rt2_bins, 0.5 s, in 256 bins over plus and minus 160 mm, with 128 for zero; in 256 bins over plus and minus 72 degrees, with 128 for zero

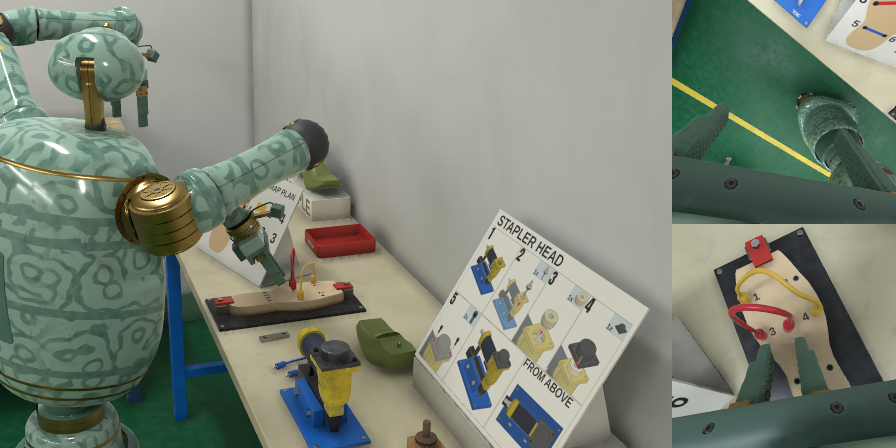R 469 -50 65, 44 -31 -85, -57 -82 0, 24. L 404 428 332, 0 0 -100, 0 -100 0, 110. Base. Camera -658 -1495 861, 62 70 -35, 75 -66 1

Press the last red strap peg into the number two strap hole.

0 125 121 131 129 128 134 199 128 128 128 128 128 128 0 128 128 128
